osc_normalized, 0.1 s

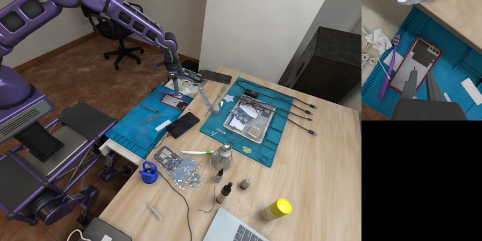R 493 -457 775, 8 -11 -99, -87 -49 -2, 14. Camera -82 -803 1343, 56 31 -77, 51 -86 3

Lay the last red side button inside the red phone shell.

[-0.039, -0.060, 0.061, 0.030, -0.002, -0.101, 0.64]
